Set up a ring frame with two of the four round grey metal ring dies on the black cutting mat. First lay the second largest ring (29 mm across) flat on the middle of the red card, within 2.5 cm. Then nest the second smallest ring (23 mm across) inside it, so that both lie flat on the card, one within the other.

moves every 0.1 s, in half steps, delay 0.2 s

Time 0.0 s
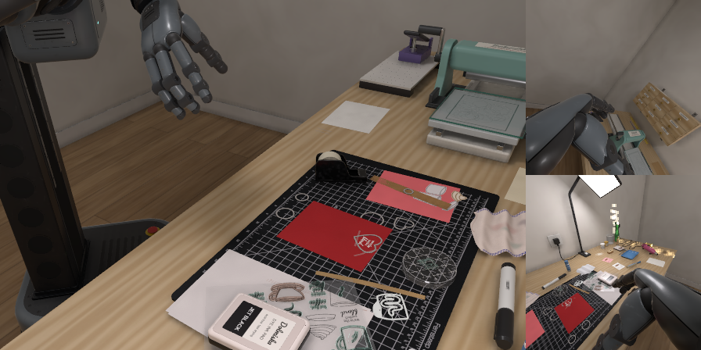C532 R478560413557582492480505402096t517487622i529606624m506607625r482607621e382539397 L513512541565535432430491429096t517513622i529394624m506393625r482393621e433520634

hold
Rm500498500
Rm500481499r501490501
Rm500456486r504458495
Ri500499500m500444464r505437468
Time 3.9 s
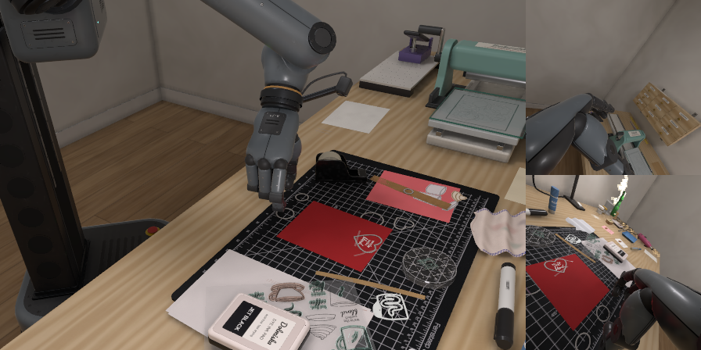C532 R503605401501600497463498407026t517516609i526574609m506544575r487540567e443502417 L514512541565535432430491429096t517513622i529394624m506393625r482393621e433520634

R500510500t500503499i500498500m500500499r500500499
Rt501505497i500497499
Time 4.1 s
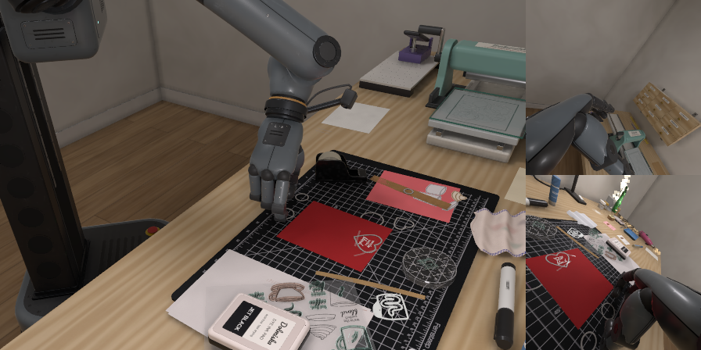C532 R504609401499600499462498408024t517518609i526572608m506544575r487540567e446504419 L514512541565535432430491429096t517513622i529394624m506393625r482393621e433520634

R500500500t500501499i500503501m500500502r500500502
Rt500501500m500500501r500500501
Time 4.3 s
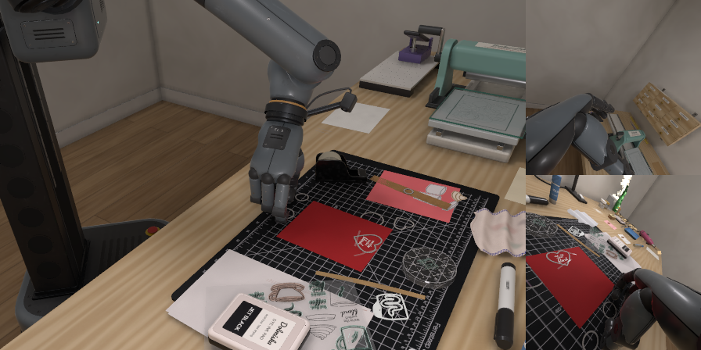C532 R504609401499600499462499408019t517521608i526568608m506544574r487540565e447505420 L514512541565535432430491429096t517513622i529394624m506393625r482393621e433520634

hold
hold
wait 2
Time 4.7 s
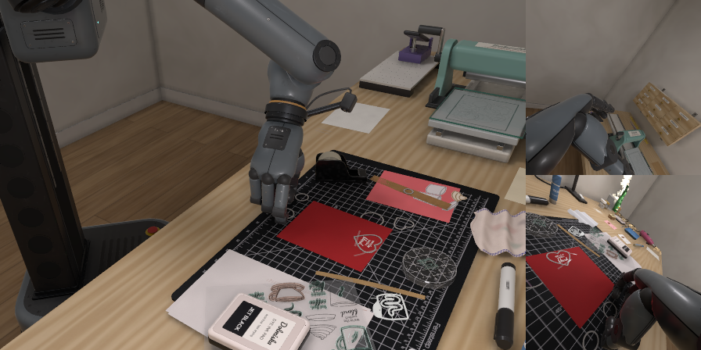C532 R504610401500600499462499408018t518523608i526570609m506544575r487540567e447505420 L514512541565535432430491429096t517513622i529394624m506393625r482393621e433520634

R498504499t500499500
R499508497e508498510
R499512497e513496516
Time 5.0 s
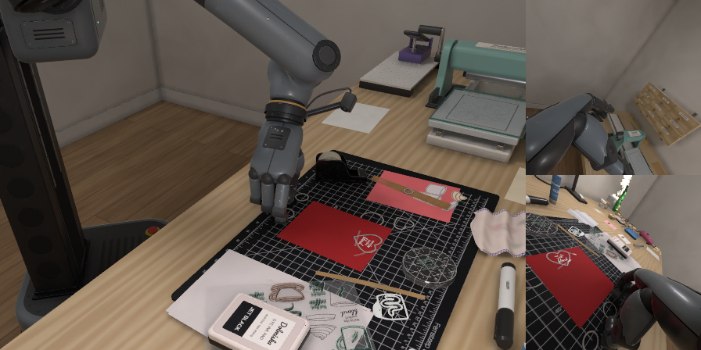C532 R504610401500600499462499408018t518523608i526570609m506544575r487540567e447505420 L514512541565535432430491429096t517513622i529394624m506393625r482393621e433520634

R500510500e513496516
R500500500e500500500
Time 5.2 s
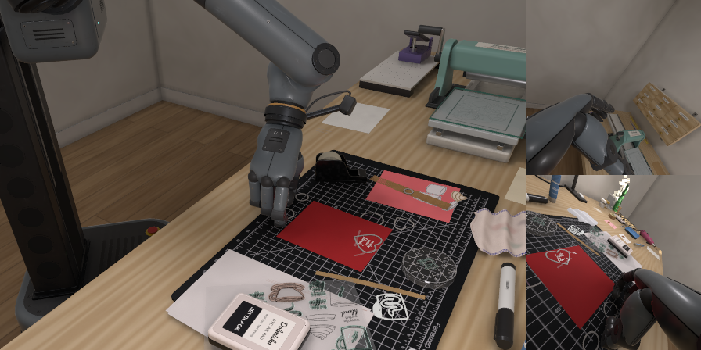C532 R504611401500600499462499408019t517522608i526570609m506544575r487540567e447505421 L513512541565535432430491429096t517513622i529394624m506393625r482393621e433520634

hold
hold
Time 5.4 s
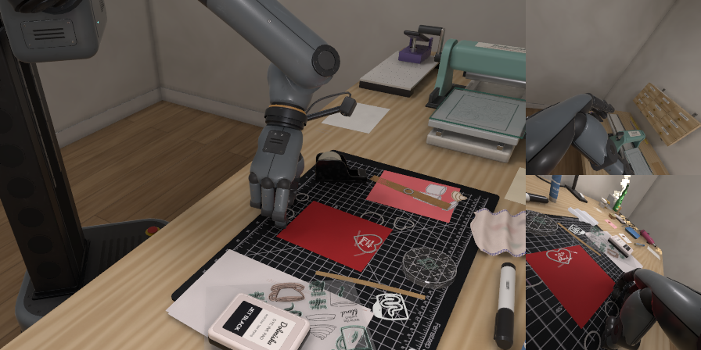C532 R504611401500600499462499408018t518522607i526570609m506544575r487540567e448504422 L513512541565535432430491429096t517513622i529394624m506393625r482393621e433520634

hold
hold
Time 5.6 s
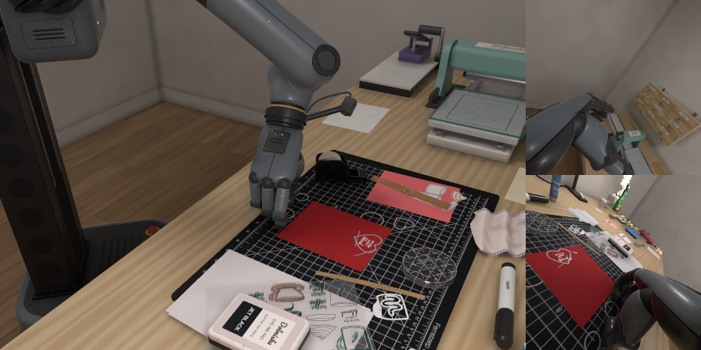C532 R504611401500600499462499408019t517522607i526570609m506544575r487540567e448504421 L513512541565535432430491429096t517513622i529394624m506393625r482393621e433520634

hold
R499502502
R499504502t500503500i500498500
Rt500505500i500495500
R498504499
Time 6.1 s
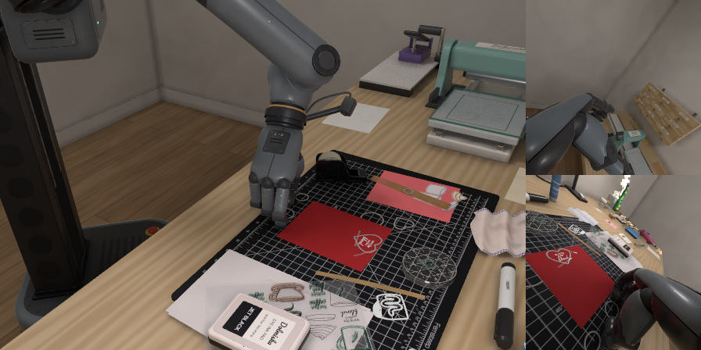C532 R504611401500600499462499408018t518522607i526570609m506544575r487540567e448504421 L513512541565535432430491429096t517513622i529394624m506393625r482393621e433520634

Ri500495500
Ri500495500
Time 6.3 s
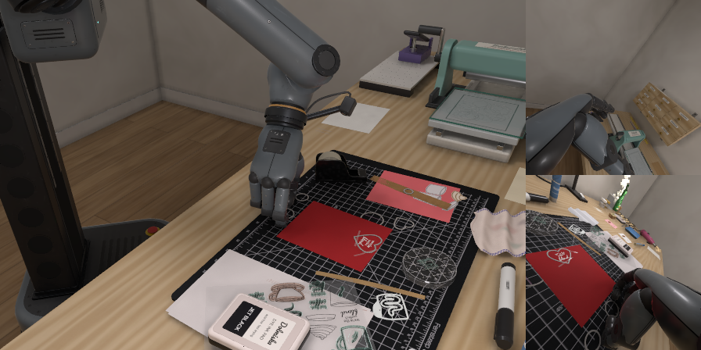C532 R504611401500600499462499408015t518525607i526567609m506544575r487540567e448504422 L513512541565535432430491429096t517513622i529394624m506393625r482393621e433520634

Rt500498500i500500501
Rt500500499i500498499m500500499r500500499
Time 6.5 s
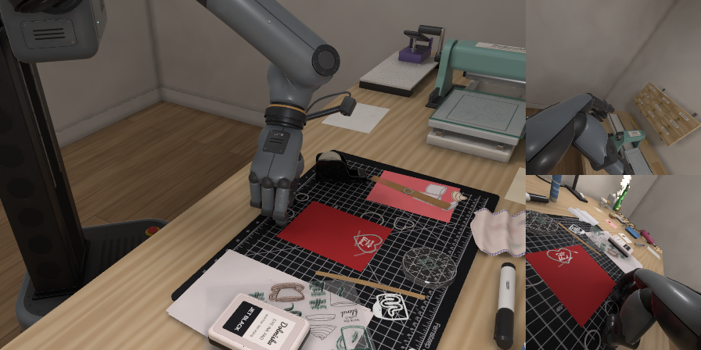C532 R504611401500600499462499408013t518525607i526565609m506544575r487540567e448504422 L513512541565535432430491429096t517513622i529394624m506393625r482393621e433520634

Rt500502499i500498498m500500497r500500497
Ri500498499
Rt500503500i500497499m500500497r500500497
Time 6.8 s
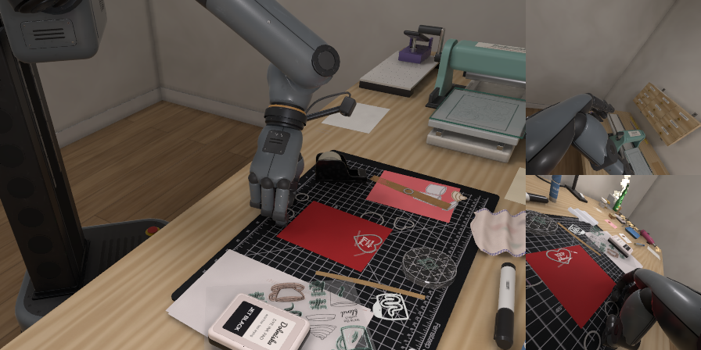C532 R504611401500600499462499408013t518525607i526564608m506544574r487540566e448504422 L513512541565535432430491429096t517513622i529394624m506393625r482393621e433520634

Ri500496499m500500497r500500497
Rm500500497r500500497
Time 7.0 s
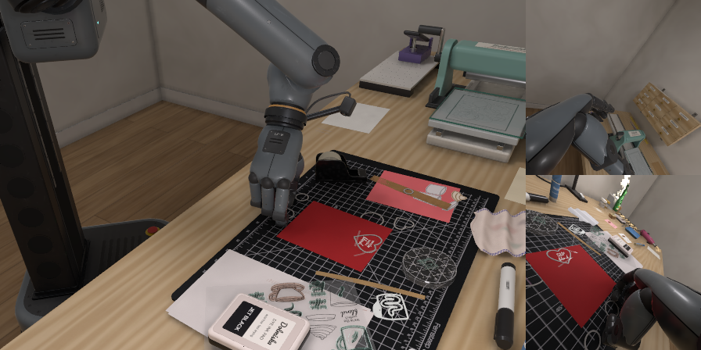C532 R504611401500600499462499408012t518526607i526565609m506544572r487540564e448504422 L513512541565535432430491429096t517513622i529394624m506393625r482393621e433520634

hold
Rm500500497r500501497
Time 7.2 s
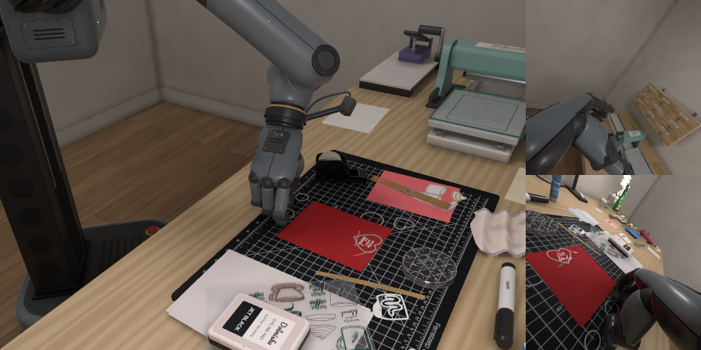C532 R504611401500600499462499408012t518526607i526565609m506544570r487540562e448504422 L513512541565535432430491429096t517513622i529394624m506393625r482393621e433520634

R498496499
R502488497
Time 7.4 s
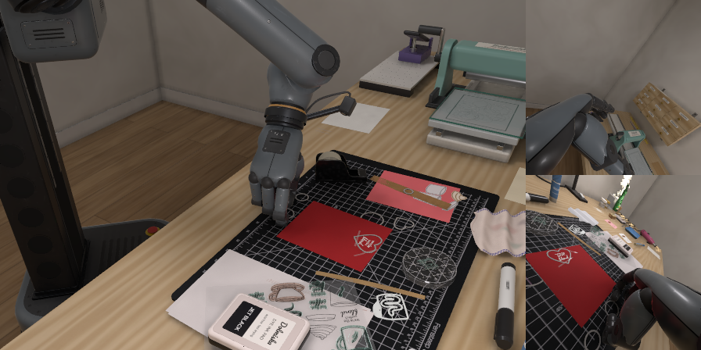C532 R504611401500600499462499408012t518526607i526565609m506544569r487540561e448504422 L513512541565535432430491429096t517513622i529394624m506393625r482393621e433520634

R519478486m500501498r500501499
R536474476e514500515
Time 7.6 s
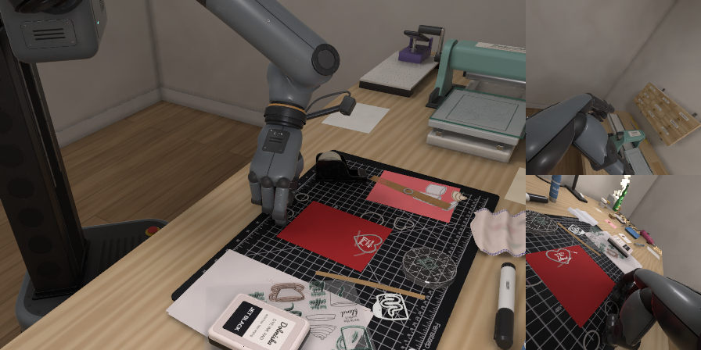C532 R504611401500600499462499408012t518526608i526565609m506544567r487541559e448504421 L514512541565535432430491429096t517513622i529394624m506393625r482393621e433520634

R551484467e540498549
R542492473e538498550
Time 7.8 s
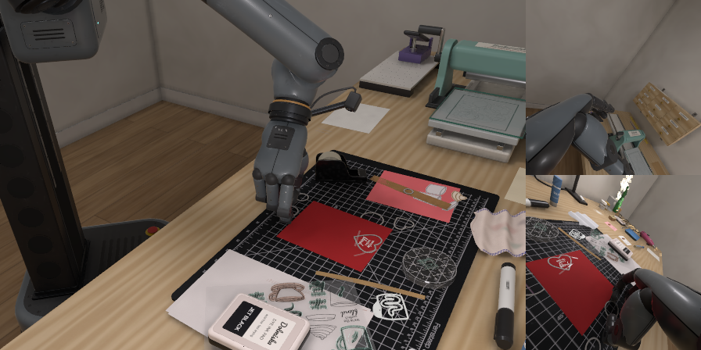C532 R506608399500600499462499408012t518526608i526565609m506545566r487542558e448504421 L513512541565535432430491429096t517513622i529394624m506393625r482393621e433520633

Re518498524
R502498497
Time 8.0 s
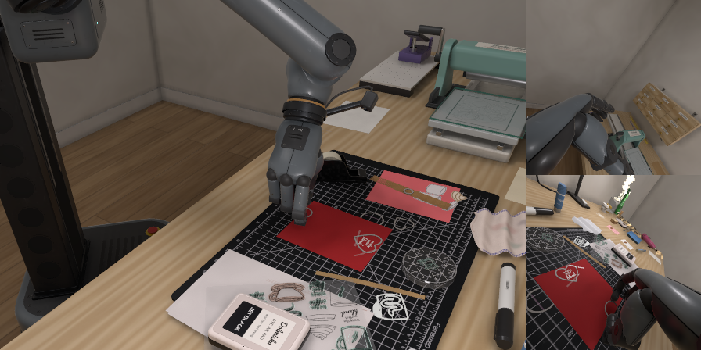C532 R512607395499600499462499408013t518526608i526565609m506545565r487542558e451504426 L513512541565535432430491429096t517513622i529394624m506393625r482393621e433520633

hold
hold
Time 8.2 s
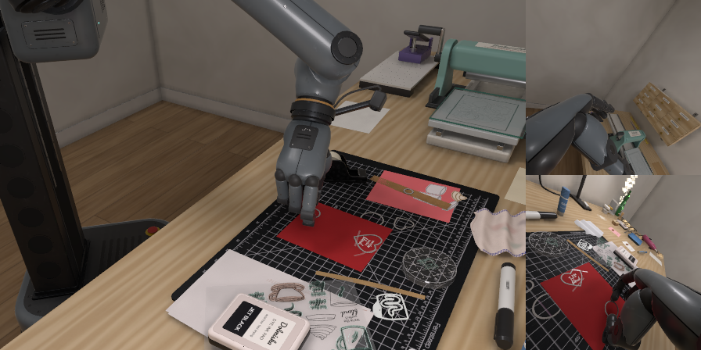C532 R513606394499600499462499408013t518526608i526565609m506545565r487542558e454504429 L514512541565535432430491429096t517513622i529394624m506393625r482393621e433520633

R500502500500490500500e492500490
R503500499500482500500e486500481
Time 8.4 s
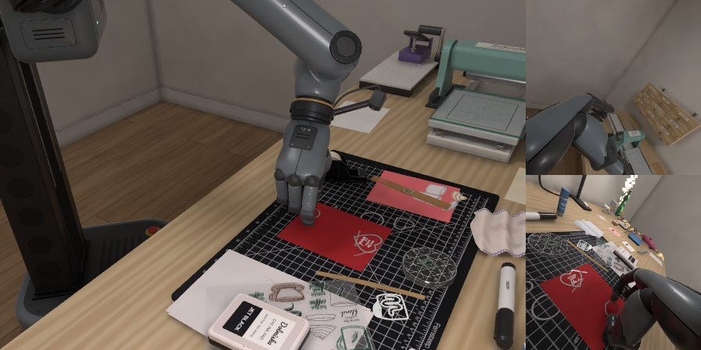C532 R513606394500600499462499408013t518526608i526565609m506545565r487542558e454504429 L513512541565535432430491429096t517513622i529394624m506393625r482393621e433520634

R505500496500476500500
R507500493500472500500
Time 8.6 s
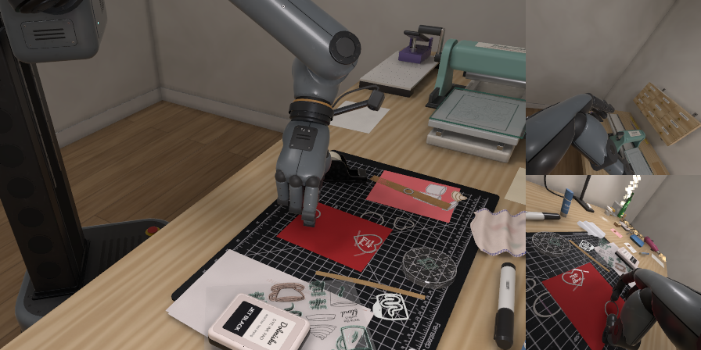C532 R513607394499600499467499406013t518526608i526565609m506545565r487542558e453504428 L514512541565535432430491429096t517513622i529394624m506393625r482393621e433520634

R512500493500468500500
R513502492500466500500
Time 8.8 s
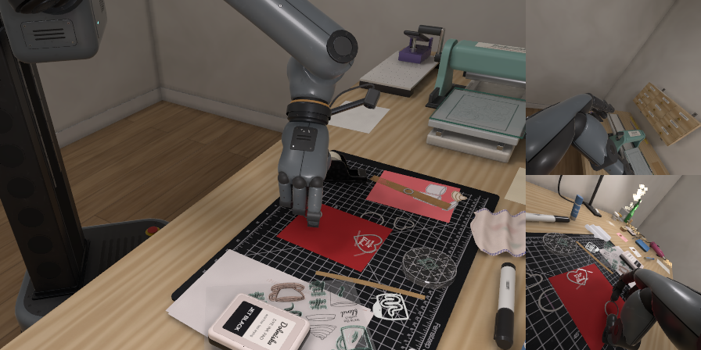C532 R514607394500600499476499403013t518526608i526565609m506545565r487542558e452503426 L513512541565535432430491429096t517513622i529394624m506393625r482393621e433520634

R514502490498466499500
R514502490500464500500
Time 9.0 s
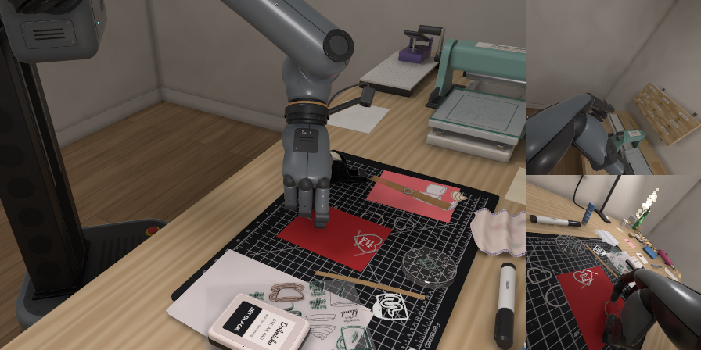C532 R515607393500600499488499401013t518526608i526565609m506545565r487542558e450502425 L514512541565535432430491429096t517513622i529394624m506393625r482393621e433520634

R514504490500462500500
R514504490500462500500
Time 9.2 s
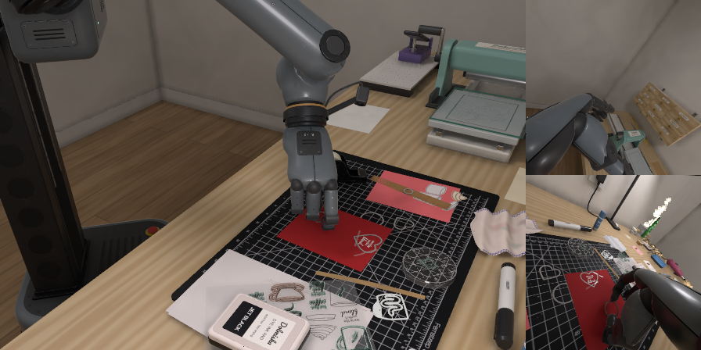C532 R517607392500600498501498400013t518526608i526565609m506545565r487542558e449502424 L514512541565535432430491429096t517513622i529394624m506393625r482393621e433520634

R514504490500464500500
R514504490500466500500
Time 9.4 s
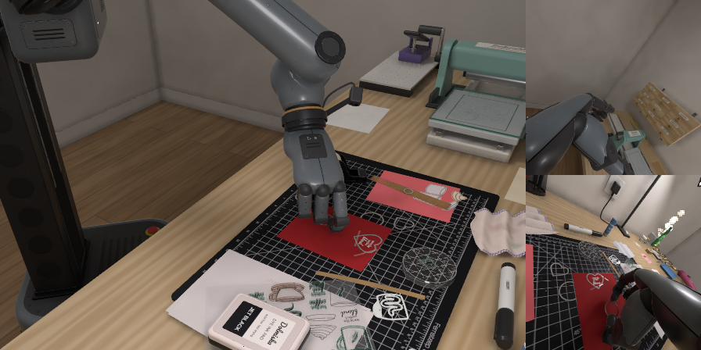C532 R518607390500600499516499401013t518526608i526565609m506545565r487542558e447502423 L513512541565535432430491429096t517513622i529394624m506393625r482393621e433520634

R511506491501468498500
R509506494499472497500
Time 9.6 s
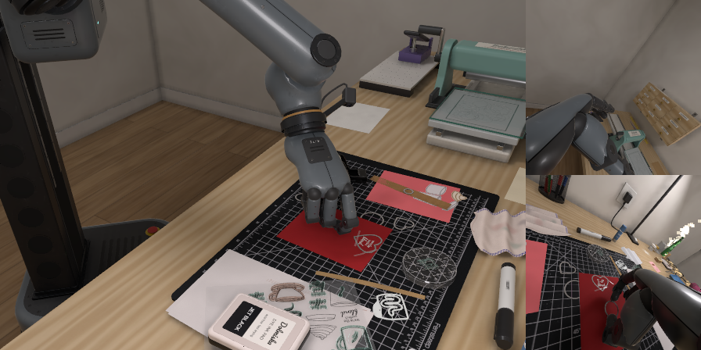C532 R520608389500600499530499404013t518526608i526565609m506545565r487542558e446502421 L514512541565535432430491429096t517513622i529394624m506393625r482393621e433520634

R506508495498476499500
R504508498500480500500
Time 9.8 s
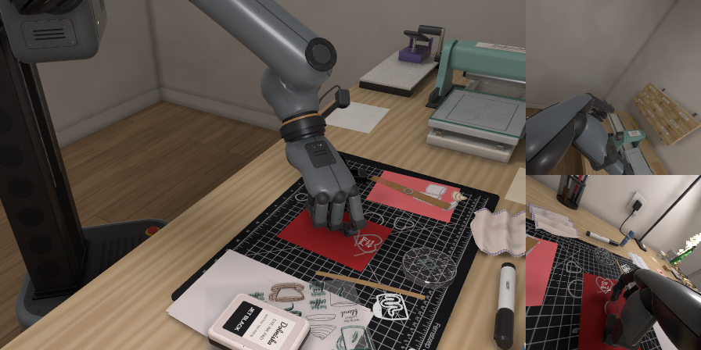C532 R521609388500600499541499409013t518526608i526565609m506545565r487542558e444502419 L514512541565535432430491429096t517513622i529394624m506393625r482393621e433520634

R503506499500488500500
hold
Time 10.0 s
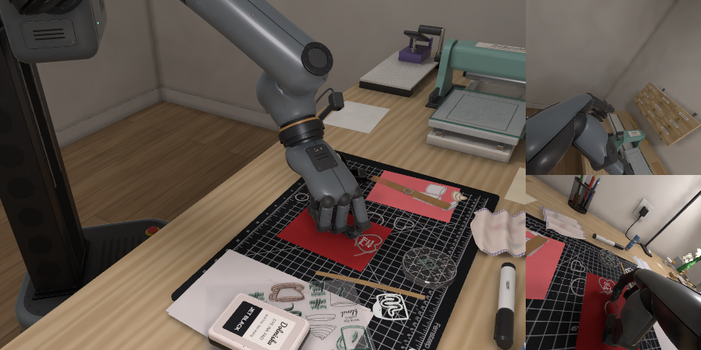C532 R522610388501600498549498413013t518526608i526565609m506545565r487542558e444503418 L513512541565535432430491429096t517513622i529394624m506393625r482393621e433520634

R500500500
hold
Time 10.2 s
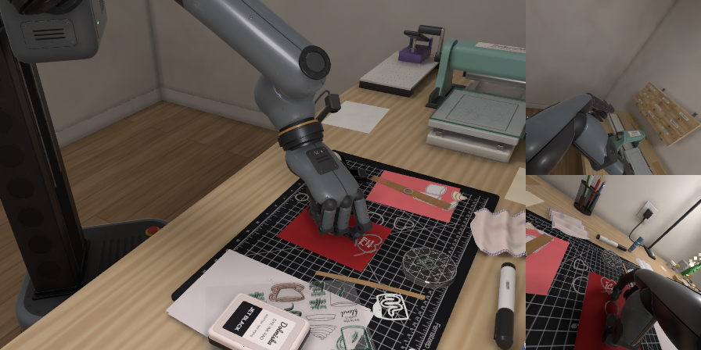C532 R522610388501600498552498414013t518526608i526565609m506545565r487542558e443503417 L514512541565535432430491429096t517513622i529394624m506393625r482393621e433520634

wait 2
R500502500
R500504500
R500506500
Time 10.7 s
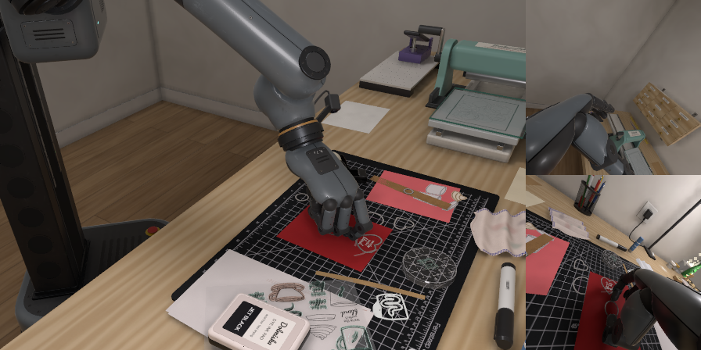C532 R522610388501600498551498414013t518526608i526565609m506545565r487542558e443503417 L513512541565535432430491429096t517513622i529394624m506393625r482393621e433520634

R500510500
R500500500
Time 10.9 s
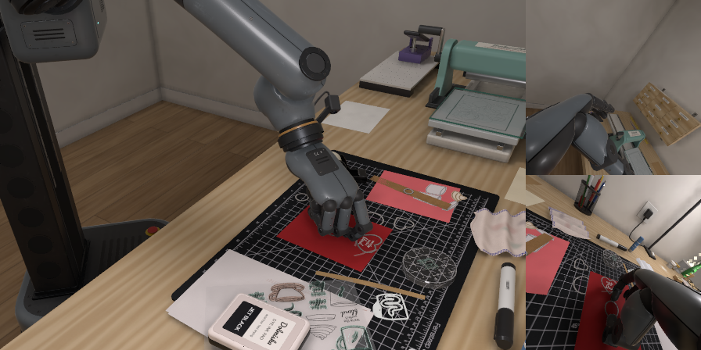C532 R522611388501600498551498414013t518526608i526565609m506545565r487542558e443503418 L513512541565535432430491429096t517513622i529394624m506393625r482393621e433520634

hold
hold
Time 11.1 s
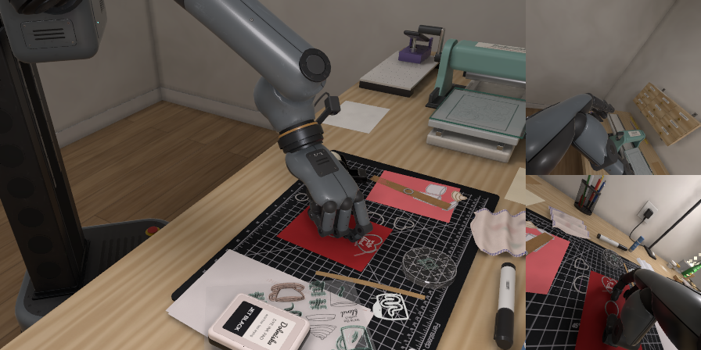C532 R522611388501600498551498414012t517526607i526565609m506545565r487542558e444504418 L513512541565535432430491429096t517513622i529394624m506393625r482393621e433520634

hold
hold
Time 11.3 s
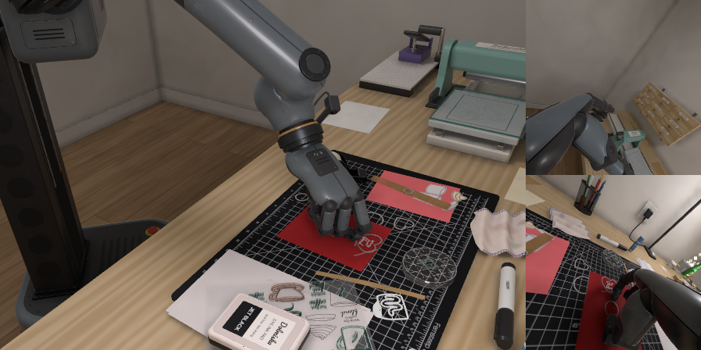C532 R522611388501600499551498414012t517526607i526565609m506545565r487542558e444504418 L513512541565535432430491429096t517513622i529394624m506393625r482393621e433520633

hold
hold
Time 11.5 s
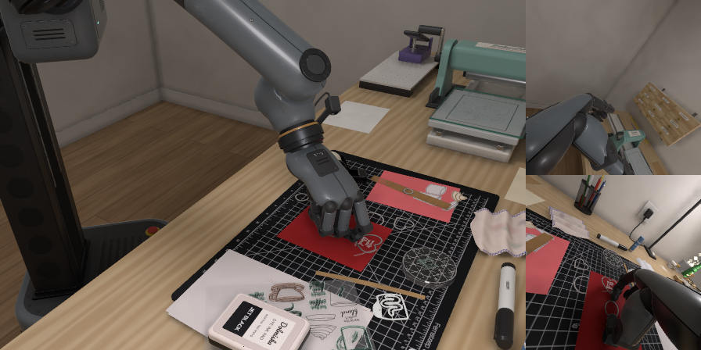C532 R522611388501600498551498414012t517526607i526565609m506545565r487542558e444504418 L513512541565535432430491429096t517513622i529394624m506393625r482393621e433520634

Ri500497499
Rt500501500i500499500
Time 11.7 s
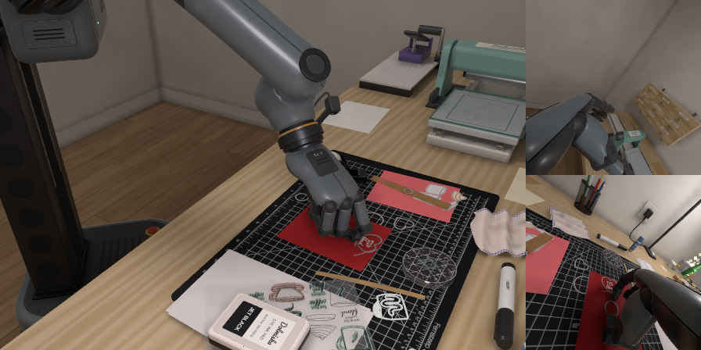C532 R522611388501600498551498414012t517526608i526565609m506545565r487542558e444504418 L513512541565535432430491429096t517513622i529394624m506393625r482393621e433520634

R500498500t500499500i500501500
Rt500498500i500502500
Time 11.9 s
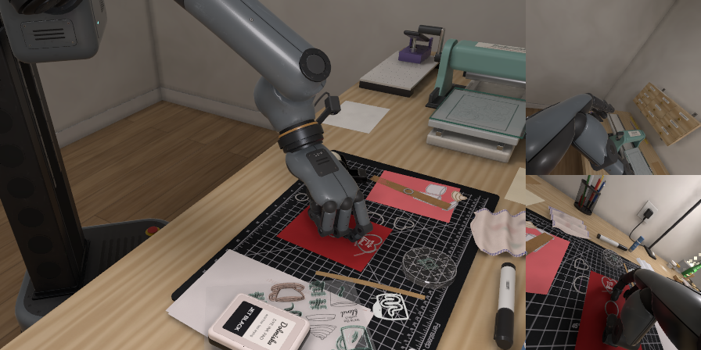C532 R522611388501600498551498414012t517526608i526565609m506545565r487542558e444504418 L513512541565535432430491429096t517513622i529394624m506393625r482393621e433520634

Rt500497500i500503500
Rt500498500m500499504r500499503
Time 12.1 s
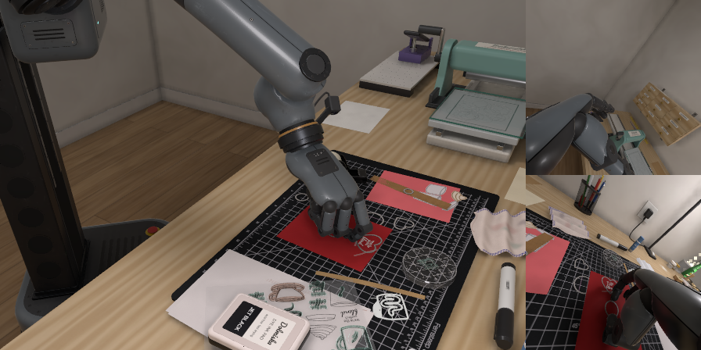C532 R522611388501600498551498414013t517526608i526565609m506545565r487542558e444503418 L514512541565535432430491429096t517513622i529394624m506393625r482393621e433520634

Rm500499506r500499505
Rm500499507r500499506
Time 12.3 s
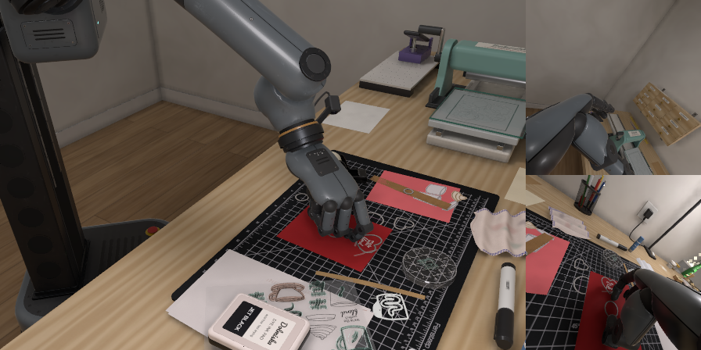C532 R522611388501600498551498414015t517524607i526567609m506545565r487542558e444503418 L514512541565535432430491429096t517513622i529394624m506393625r482393621e433520634

Rm500500505r500499505
R500494500m500500503
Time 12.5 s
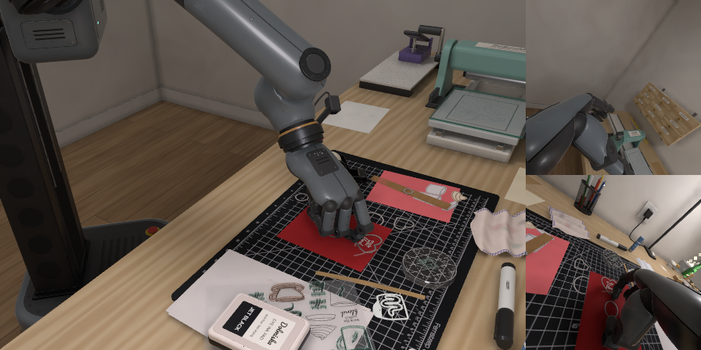C532 R522611388501600498551498414016t517524608i526568609m506544569r487541561e444503418 L514512541565535432430491429096t517513622i529394624m506393625r482393621e433520634

R499488502500502500500i500499499m500500502r500500502
R493480510500510500500t500501500i500499500
